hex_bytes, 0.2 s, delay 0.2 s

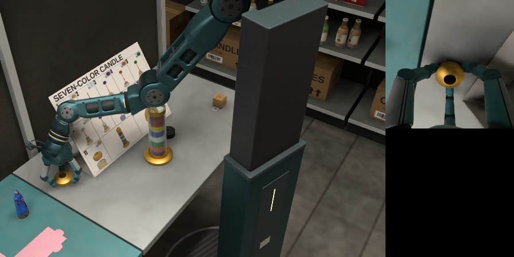R -405 1095 1052, 0 100 0, 67 0 74, 54, tips 0 -35 153, 30 18 153, -31 18 153. Base. Camera 1114, 1 64 77, 100 -1 0

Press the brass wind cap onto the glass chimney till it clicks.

8027FD7D2800800800C0D800800800800800800800800800800800800
